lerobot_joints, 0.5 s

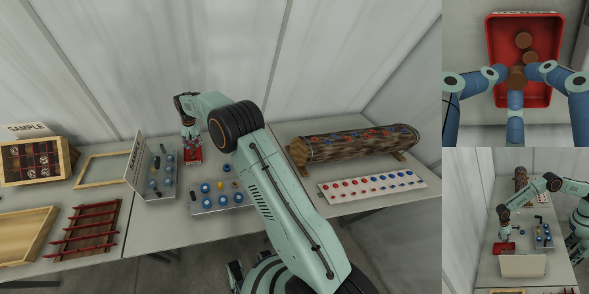R joints -17 50 58 -2 65 -36, 606 192 914, -2 0 -100, 59 80 -1, 19, tips 0 -17 146, 16 9 146, -15 8 146. Torso joints 272. Base. Camera 49 191 1519, 63 -17 -75, -25 -97 0
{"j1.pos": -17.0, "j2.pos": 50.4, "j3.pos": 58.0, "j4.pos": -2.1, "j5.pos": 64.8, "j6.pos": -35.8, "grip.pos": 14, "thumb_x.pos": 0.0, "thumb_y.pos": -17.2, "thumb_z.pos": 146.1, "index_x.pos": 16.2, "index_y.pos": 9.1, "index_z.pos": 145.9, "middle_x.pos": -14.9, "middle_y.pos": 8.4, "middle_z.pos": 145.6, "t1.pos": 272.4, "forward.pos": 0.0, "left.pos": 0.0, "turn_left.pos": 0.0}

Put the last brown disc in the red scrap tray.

{"j1.pos": -16.9, "j2.pos": 52.0, "j3.pos": 58.5, "j4.pos": -2.0, "j5.pos": 62.2, "j6.pos": -36.1, "grip.pos": 3, "thumb_x.pos": 0.0, "thumb_y.pos": -10.3, "thumb_z.pos": 143.3, "index_x.pos": 8.2, "index_y.pos": 4.4, "index_z.pos": 142.1, "middle_x.pos": -7.2, "middle_y.pos": 4.3, "middle_z.pos": 141.9, "t1.pos": 272.4, "forward.pos": -0.1, "left.pos": -0.2, "turn_left.pos": 0.0}
